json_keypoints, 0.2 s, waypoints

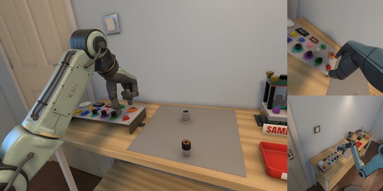R 507 123 104, 0 0 -100, 91 42 0, 35, tips 19 21 149, 19 98 150, 8 52 90, -13 48 79. Camera 244 -344 333, 57 74 -35, 76 -64 -12
{"arm": {"points": [506.2, 122.9, 223.9, 481.5, 111.9, 103.8, 531.5, 135.1, 104.0], "thumb": [19.0, 20.9, 148.8], "index": [18.6, 98.2, 150.5], "middle": [8.2, 52.1, 89.8], "ring": [-13.3, 48.4, 79.3]}}

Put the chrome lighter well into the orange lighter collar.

{"arm": {"points": [549.7, 92.8, 224.8, 525.8, 81.6, 104.8, 574.3, 104.1, 104.9], "thumb": [19.1, 20.2, 148.8], "index": [19.5, 92.5, 150.3], "middle": [8.2, 52.1, 89.9], "ring": [-13.3, 48.4, 79.4]}}
